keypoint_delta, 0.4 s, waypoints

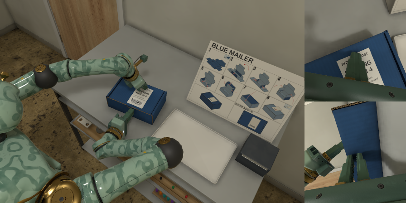R -76 859 592, 43 14 89, -6 99 -12, 9. L -18 828 715, 42 88 23, 49 -1 -87, 0. Base. Camera 1701, 2 80 61, 100 -2 0

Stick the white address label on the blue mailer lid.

R500500500500495501500504499 L469506440500500499501501499 B500500500
